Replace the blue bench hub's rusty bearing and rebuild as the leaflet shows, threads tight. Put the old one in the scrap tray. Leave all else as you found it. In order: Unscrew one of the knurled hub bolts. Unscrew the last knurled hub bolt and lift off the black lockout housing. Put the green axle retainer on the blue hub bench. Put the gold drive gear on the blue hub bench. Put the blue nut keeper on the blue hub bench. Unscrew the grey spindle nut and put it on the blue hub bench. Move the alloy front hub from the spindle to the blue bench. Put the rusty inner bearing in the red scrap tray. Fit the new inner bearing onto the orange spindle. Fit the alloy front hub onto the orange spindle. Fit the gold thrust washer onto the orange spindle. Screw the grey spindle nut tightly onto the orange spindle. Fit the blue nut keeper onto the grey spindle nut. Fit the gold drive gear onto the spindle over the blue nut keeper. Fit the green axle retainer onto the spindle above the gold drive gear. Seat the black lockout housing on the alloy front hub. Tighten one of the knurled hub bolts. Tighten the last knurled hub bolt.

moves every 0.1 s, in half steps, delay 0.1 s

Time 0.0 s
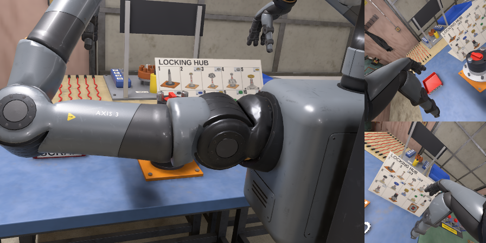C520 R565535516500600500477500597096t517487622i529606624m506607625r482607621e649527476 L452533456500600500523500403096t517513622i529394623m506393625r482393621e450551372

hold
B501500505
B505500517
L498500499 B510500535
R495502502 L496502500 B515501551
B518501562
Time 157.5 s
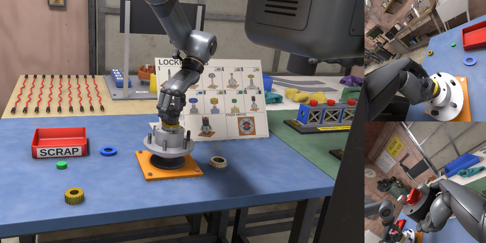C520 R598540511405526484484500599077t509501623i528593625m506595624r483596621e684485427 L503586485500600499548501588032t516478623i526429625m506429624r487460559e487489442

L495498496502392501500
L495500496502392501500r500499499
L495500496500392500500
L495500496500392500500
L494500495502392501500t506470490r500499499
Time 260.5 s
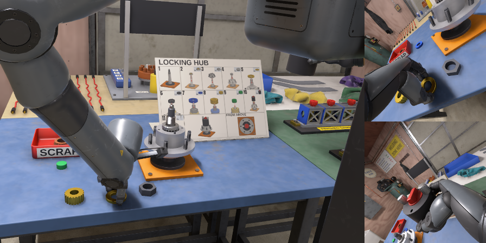C520 R598540511405526484484500599077t510501623i528593625m506595625r483596621e684485427 L473622436499600500542500409045t517483624i526422624m506423625r487459564e455511357

L501502464
L501502474
L500502482
hold
hold
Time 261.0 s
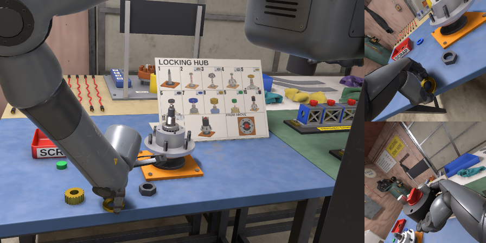C520 R598540511405526484484500599077t510501623i528593625m506595625r483596621e684485427 L473622428499600500542500409045t517483624i526422624m506423625r487459564e455508352

hold
Lt500499500m500501500
L498502499503500500500t500499500i500499500m500500501
L500502497509500502500t500501500m500499500
L500504497513500506500t500502500i500498500m500498500
L501508496515500507500t500503500i500497500m500497499
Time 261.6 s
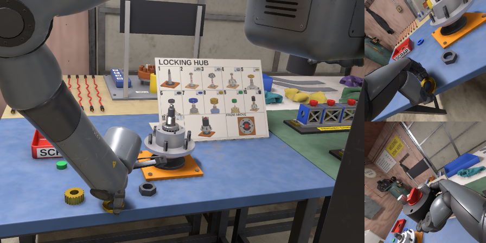C520 R598540511405526484484500599077t510501623i528593625m506595625r483596621e684485427 L473622428499600503542503409046t517484624i526421624m506422625r487459564e456509351

L500508497513500506500t500503500i500497500m500497500
hold
Li500501500m500498500
L500500500502500501500i500501500m500497500
hold
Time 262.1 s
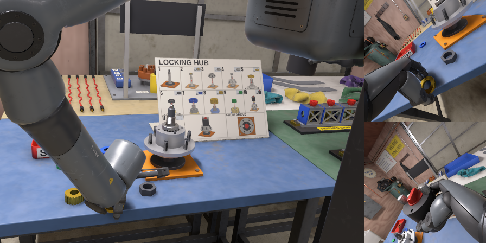C520 R598540511405526484484500599077t510501623i528593625m506595625r483596621e684485427 L473623428495599511541513410052t517487624i527418624m506420624r487459564e458511349

Lt500501500m500499500r500500501
Lt500499499i500501500m500501500r500500503
L500500497t500495499i500505500m500507500
Lt500495500m500505500
Lt500495500i500505500m500505500
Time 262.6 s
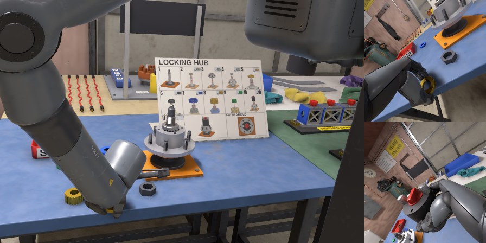C520 R598540511405526484484500599077t510501623i528593625m506595625r483596621e684485427 L473623428494599512541513410048t517485623i526421625m506421624r487459567e459512349

Lt500501500i500499500m500505500
L500502497
Lt500497500i500502500m500501500
Lt501490499i500505499m500502499r500500498
Lt501485499i499507500m500504499r500500497
Lt501486498m500506498
Li499508499r500500497
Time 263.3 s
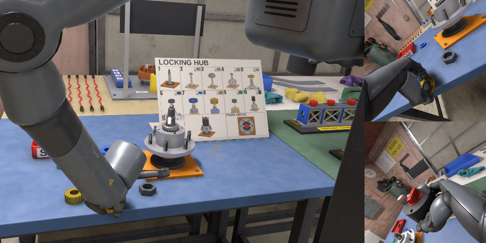C520 R598540511405526484484500599077t510501623i528593625m506595625r483596621e684485427 L473623428494599512541514410045t517484623i526422624m506423624r487459565e459512348

Lm500507499r500500497
hold
Lr500500497
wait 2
L500500497t501487498r500499497
L500498497
L498496499
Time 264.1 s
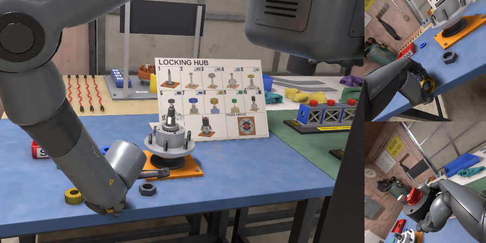C520 R598540511405526484484500599077t510501623i528593625m506595625r483596621e684485427 L473623428494599512541514410044t516483623i526423624m506424624r487459559e459512348

L500492500
L500490500r500499499
L500492500
hold
L498498499
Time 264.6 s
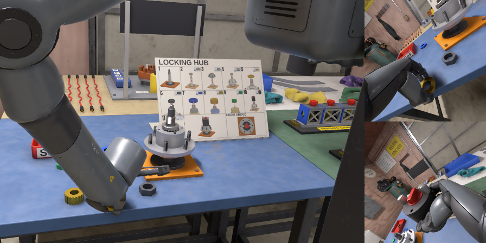C520 R598540511405526484484500599077t510501623i528593625m506595625r483596621e684485427 L473622428494599512541513410044t516483623i526423625m506424625r486457557e458511348

hold
hold
L498492499
L500484500
L500476503
L498468509
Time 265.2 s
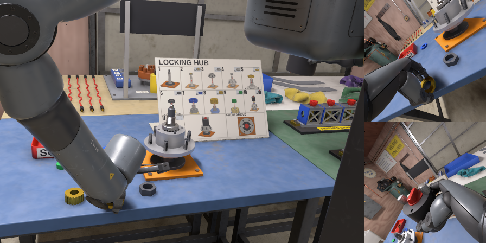C520 R598540511405526484484500599077t510501623i528593625m506595625r483596621e684485427 L473620428494599512541513410044t516483623i526423625m506424625r486457556e458509348

L495464522501496498500
L493464536501492498500e487488518
L493460549500490500500
L492454559500490500500
L500448562500490500500
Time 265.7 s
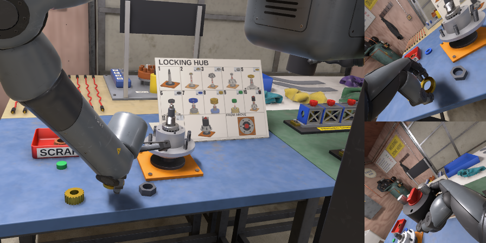C520 R598540511405526484484500599077t510501623i528593625m506595625r483596621e684485427 L472610436494599512546513412044t516483623i526423625m506424625r486457556e455506350

L510442560500488500500
L520440554500486500500
L527438549502486501500e493506536
L532438545502486501500
L535440545500488500500
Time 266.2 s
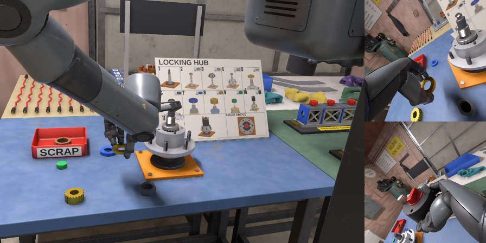C520 R598540511405526484484500599077t510501623i528593625m506595625r483596621e684485427 L474597451493599511555513417044t516483623i526423625m506424625r486457556e452506358

L535440545500488500500
L534438547500486500500
L534438544500486500500e502516557
L535438545500488500500
L538442548500486500500
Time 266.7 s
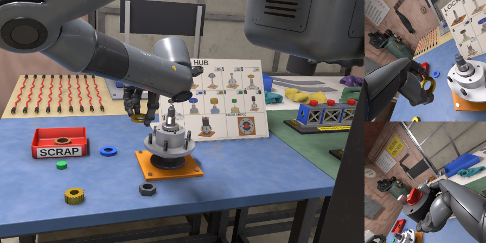C520 R598540511405526484484500599077t510501623i528593625m506595625r483596621e684485427 L484578465492599510566513426043t516483623i526423625m506424625r486457556e453511371

L543448549500486500500
L548464548500488500500
L554480548502490501500e534528578
L552494541502492501500e536524569
L541504532500492500500e534522552
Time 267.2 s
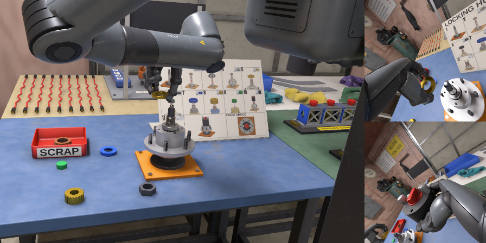C520 R598540511405526484484500599077t510501623i528593625m506595625r483596621e684485427 L497567479490599509574513434043t516483623i526423625m506424625r486457556e459518390

L527518520e525516532
L514526509
L504524501
L501518496
hold
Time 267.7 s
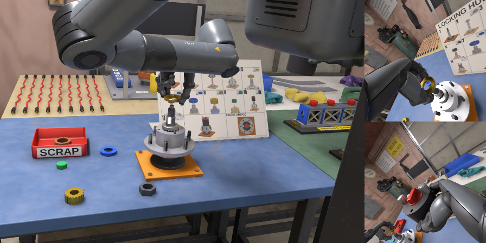C520 R598540511405526484484500599077t510501623i528593625m506595625r483596621e684485427 L504572484490599508576513437043t516483623i526423625m506424625r486457556e465522398

hold
hold
L500506500
L497514500
L497520500
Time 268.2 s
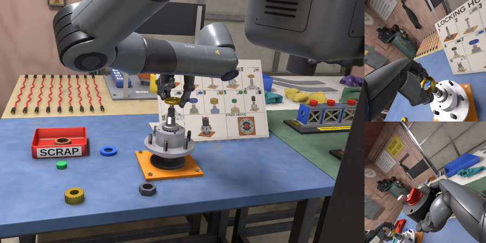C520 R598540511405526484484500599077t510501623i528593625m506595625r483596621e684485427 L504573484490599508576513437043t516483623i526423625m506424625r486457556e466523398

L498522499
L500526497
L500526497
L500522497
L500514497
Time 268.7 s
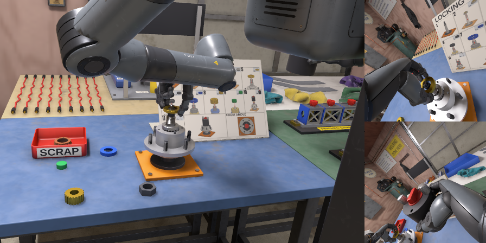C520 R598540511405526484484500599077t510501623i528593625m506595625r483596621e684485427 L504580485490599508576513437043t516483623i526423625m506424625r486457556e467525397

L500508497t502487498
hold
hold
hold
L498500499
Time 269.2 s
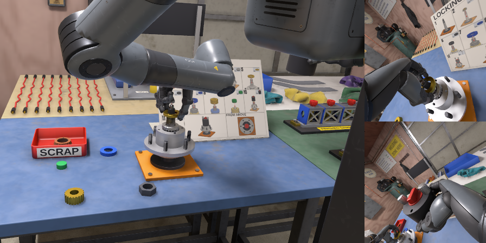C520 R598540511405526484484500599077t510501623i528593625m506595625r483596621e684485427 L504582485490599508576513437043t517483623i526423625m506424625r486457556e468526397

L498504496e497496503
L498506496
L498508496
L500510497
L500510497
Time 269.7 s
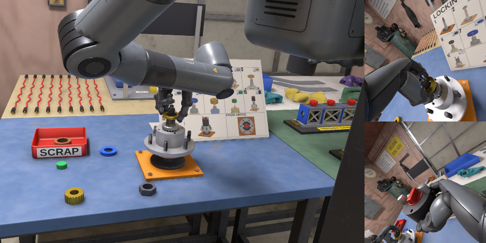C520 R598540511405526484484500599077t510501623i528593625m506595625r483596621e684485427 L504584485490599508576513437043t517483623i526422625m506424625r486457556e467525397

L500510497
L497496500t500488498i500504500m500505499
hold
Li500504500
Lt501488498i500504500m500503500
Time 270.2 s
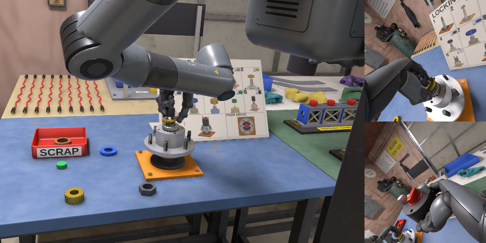C520 R598540511405526484484500599077t510501623i528593625m506595625r483596621e684485427 L504585484490599508576513437029t517477623i526431624m506431623r486457556e468526397

Lm500503500
Lt501487498
L492500501t500505500i501492500m500492501r500502507
L489500504t500512500i501485500m500485501
L488502505t500513500i502484500m500483501
L492504504t500510500i501493500m500493500r500501505
L496508499t500502500i500500501
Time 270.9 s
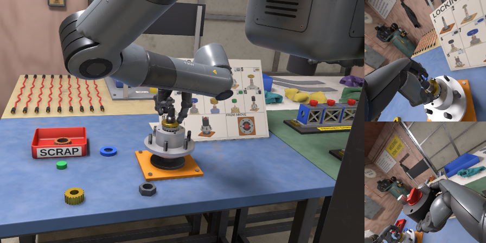C520 R598540511405526484484500599077t510501623i528593625m506595625r483596621e684485427 L503585485490599509576513437045t517484623i526422624m506422625r487459562e468526397

L500508497t500498500i500503500m500503500
L501510496i500502500
L501510496
L503510497t500499500
L503508497
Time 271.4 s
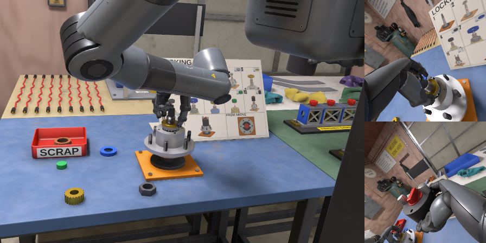C520 R598540511405526484484500599077t510501623i528593625m506595625r483596621e684485427 L503588485490599508576513437051t517487623i527420625m506420625r487460566e468526397

L502506494
hold
L501500496
L500500497
hold
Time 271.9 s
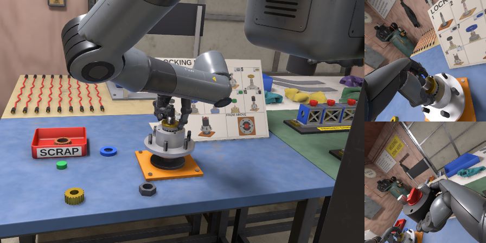C520 R598540511405526484484500599077t510501623i528593625m506595625r483596621e684485427 L503589485490599509576513437051t517487623i527420625m506420625r487460566e469527397

hold
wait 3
L497496497t500504500i500496500m500496500
L497492497t500505500i501494500m500494500
L500486497
L501480498
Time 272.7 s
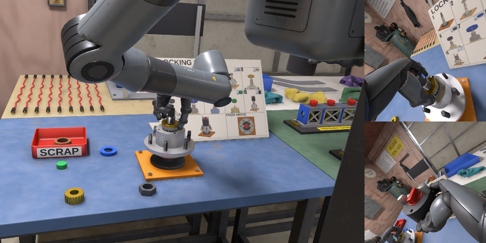C520 R598540511405526484484500599077t510501623i528593625m506595625r483596621e684485427 L503589485490599508576513437056t517490623i527417625m506417625r487460566e469527397

L501466498e491488505
L500454497
L500448497
L498448496
L496450492
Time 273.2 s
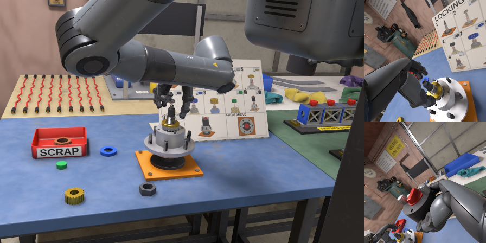C520 R598540511405526484484500599077t510501623i528593625m506595625r483596621e684485427 L503579485490599509576513437061t517492623i527414625m506414625r487460566e466524397

L496462483498498499500
L490498465497498497500e485494477
L484534447497498497500e484498457
L480556434497496495500e485502443
L478562427497494495500
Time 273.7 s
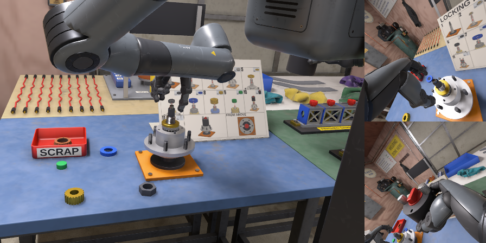C520 R598540512405526484484500599077t510501623i528593625m506595625r483596621e684485427 L501575478491599507577511437061t517492623i527414625m506414625r487460566e463523392

L476566423497494495500
L478566424495496493500
L478566424495496493500e491492443
L477566428497496495500e493490450
L481568439497496495500e501496459
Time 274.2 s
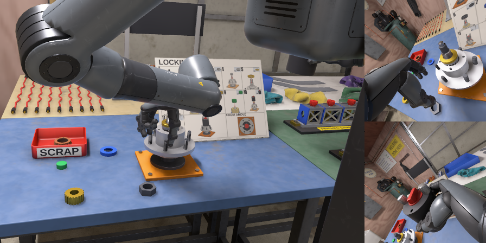C520 R598540511405526484484500599077t510501623i528593625m506595625r483596621e684485427 L496591459497600503580504440061t517492623i527414625m506414625r487460566e460522374

L486568452495496496500e508504472
L490564468e512512486
L494556482e511516496
L498542493e509512502
L500524497
